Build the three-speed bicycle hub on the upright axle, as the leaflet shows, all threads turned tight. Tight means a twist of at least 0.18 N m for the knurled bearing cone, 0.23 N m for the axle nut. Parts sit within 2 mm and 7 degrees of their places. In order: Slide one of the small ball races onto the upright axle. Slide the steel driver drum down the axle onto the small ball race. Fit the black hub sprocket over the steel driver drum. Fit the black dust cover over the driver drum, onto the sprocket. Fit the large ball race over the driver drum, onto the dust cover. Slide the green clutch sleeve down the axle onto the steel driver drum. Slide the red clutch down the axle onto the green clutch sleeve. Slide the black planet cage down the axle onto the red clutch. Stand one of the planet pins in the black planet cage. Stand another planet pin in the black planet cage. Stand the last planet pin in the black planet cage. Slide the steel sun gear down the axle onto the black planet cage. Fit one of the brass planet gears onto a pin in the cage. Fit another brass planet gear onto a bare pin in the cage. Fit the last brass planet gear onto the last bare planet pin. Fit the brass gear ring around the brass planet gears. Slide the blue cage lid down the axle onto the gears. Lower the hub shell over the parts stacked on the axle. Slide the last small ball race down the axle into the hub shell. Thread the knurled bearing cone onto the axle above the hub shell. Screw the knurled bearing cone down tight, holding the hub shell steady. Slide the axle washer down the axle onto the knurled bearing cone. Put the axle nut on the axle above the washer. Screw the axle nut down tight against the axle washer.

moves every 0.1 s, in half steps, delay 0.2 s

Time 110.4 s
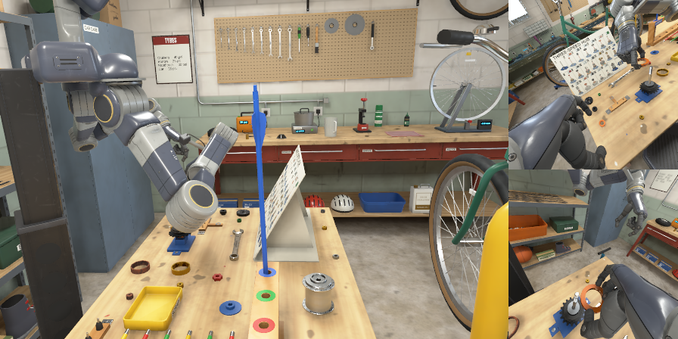C515 R441592521467593483456501590028t516517607i517577608m506544563r490542556l478542551e459572437 L417581590494597475403500525041t515491617i515415618m506456574r490460566l478461560e324559607

hold
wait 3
R491500492498500499500
R482500488497500498500
R471500485492500497500
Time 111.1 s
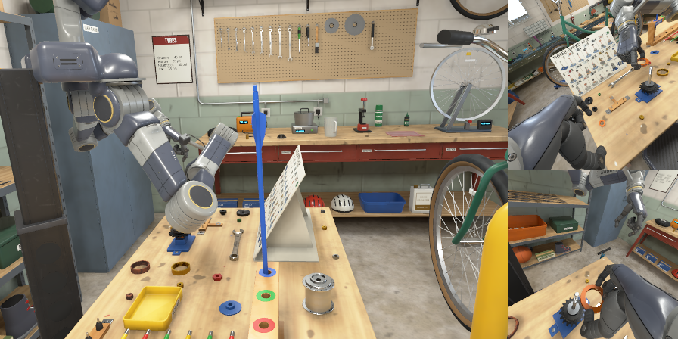C515 R441592521467593483457501590028t516517607i517577608m506544563r490542556l478542551e459572437 L417581590494597475403500525041t515491617i515415618m506456574r490460566l478461560e324559607

R465502484491500496500
R471506485492500497500
R481512489494500498500
R490528493
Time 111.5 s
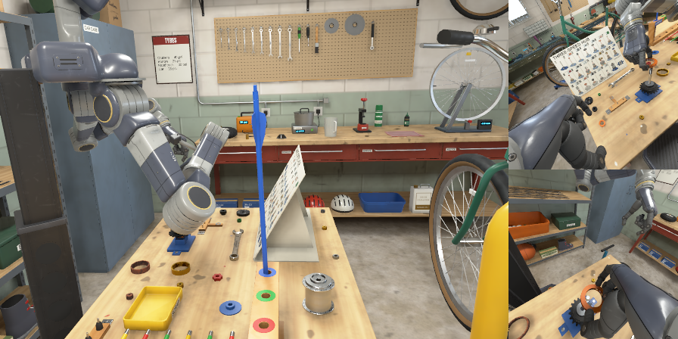C515 R435593518469593478457507590028t516517607i517577608m506544563r490542556l478542551e458573436 L417581590494597475403500525041t515491617i515415618m506456574r490460566l478461560e324559607

R497544498
R499560497
R499568497
R499566497
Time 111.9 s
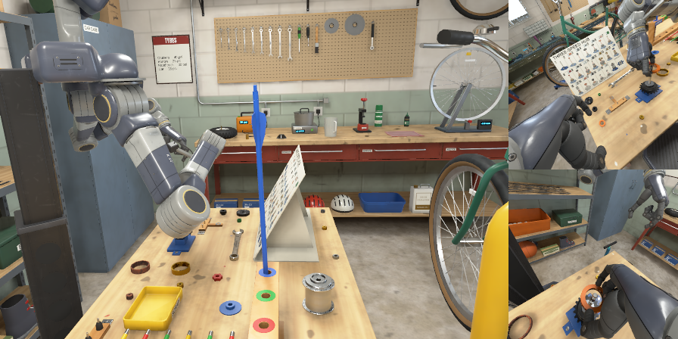C515 R433601517469592476457509590028t516517607i517577608m506544563r490542556l478542551e455574434 L417581590494597475403500525041t515491617i515415618m506456574r490460566l478461560e324559607

R498556499
R499540497
R499526497
R500514500
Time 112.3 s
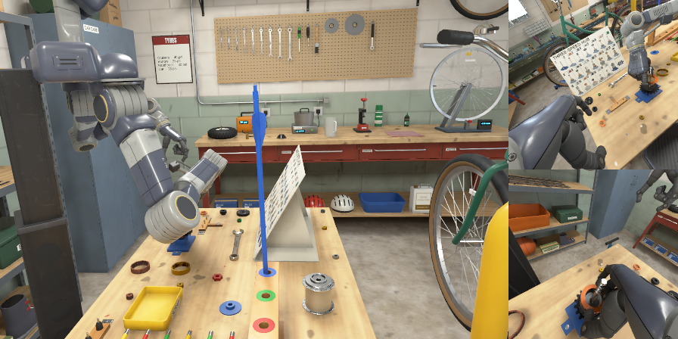C515 R433615517469592476457509590028t516517607i517577608m506544563r490542556l478542551e449576432 L417581590494597475403500525041t515491617i515415618m506456574r490460566l478461560e324559607

R498506499
R497502501
R499502502
R500506500
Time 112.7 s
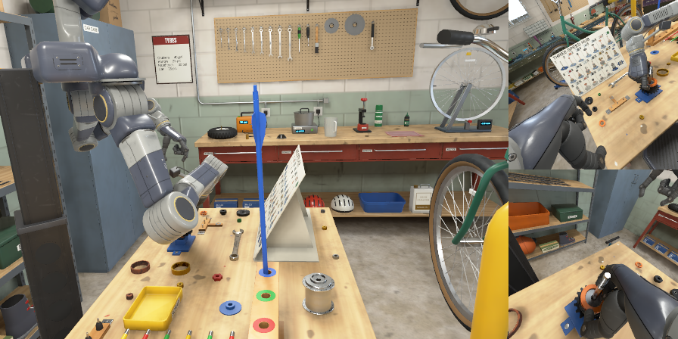C515 R433618517469592476457509590028t516517607i517577608m506544563r490542556l478542551e448577432 L417581590494597475403500525041t515491617i515415618m506456574r490460566l478461560e324559607

R499508497
hold
hold
hold
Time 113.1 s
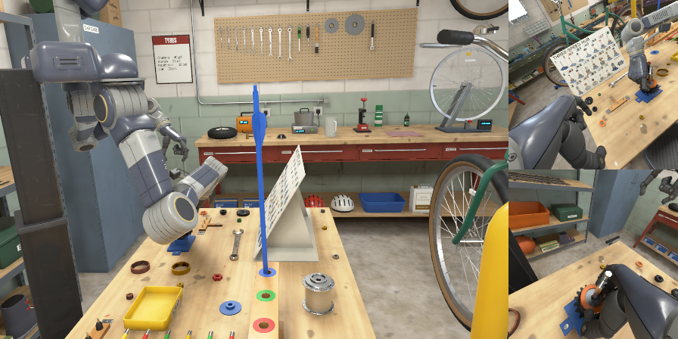C515 R433619517469592476457509590028t516517607i517577608m506544563r490542556l478542551e448577432 L417581590494597475403500525041t515491617i515415618m506456574r490460566l478461560e324559607

R499504497t502513496i501487496m500501500r500501500
R499508497t501510497i501490497
R498502499t500503499i500496499m501500500
R498496499t499499500i501500500m500499500r500499500
R498492499t499497501i500502501
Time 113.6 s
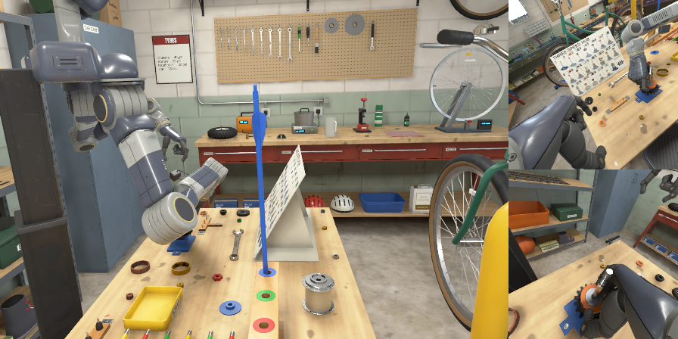C515 R433620517469592476457509590028t517518607i516577607m506545563r490543556l478542551e448577432 L417581590494597475403500525041t515491617i515415618m506456574r490460566l478461560e324559607

R499490497t499496502i500504503
Rt498495505i499505506
Rt499496505i499505506m500499505r500500503l500498504
Rm500500506r500499504l500499503
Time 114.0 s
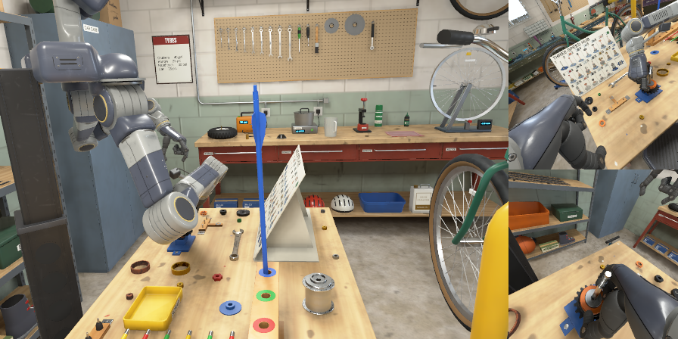C515 R433618517469592476457509590033t516514609i516580610m506544563r490542556l478542551e448577432 L417581590494597475403500525041t515491617i515415618m506456574r490460566l478461560e324559607

Rt500498502m500500506r500499507l501498506
R498498499t500499501m500500506l501500503
R502490501i500499500m500500505r500499504l500500503
R509480504m500500504r500500502l500500502
